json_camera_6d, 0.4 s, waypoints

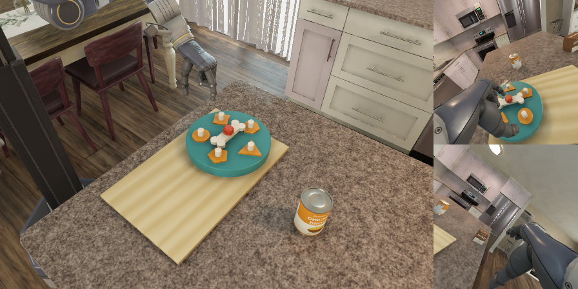R -431 58 623, 54 81 24, 59 -16 -79, 96, tips 15 -12 123, 21 106 124, 4 106 125, -13 107 122, -28 104 102. L -48 -140 904, -2 88 47, -88 -24 41, 47, tips 15 -4 124, 15 -90 126, 6 -43 74, -10 -40 66, -21 -39 59. Base. Camera 720, 0 -70 -71
{"right": {"position": [-0.431, 0.058, 0.623], "rotation": [0.602, -0.567, 0.562, 0.591, -0.157, -0.791], "gripper": 0.096, "thumb": [0.015, -0.012, 0.123], "index": [0.021, 0.106, 0.124], "middle": [0.004, 0.106, 0.125], "ring": [-0.013, 0.107, 0.122], "little": [-0.028, 0.104, 0.102]}, "left": {"position": [-0.048, -0.140, 0.904], "rotation": [-0.474, 0.407, -0.781, -0.880, -0.238, 0.410], "gripper": 0.047, "thumb": [0.015, -0.004, 0.124], "index": [0.015, -0.090, 0.126], "middle": [0.006, -0.043, 0.074], "ring": [-0.010, -0.040, 0.066], "little": [-0.021, -0.039, 0.059]}, "base": [0.000, 0.000, 0.000]}

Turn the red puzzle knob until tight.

{"done": true}
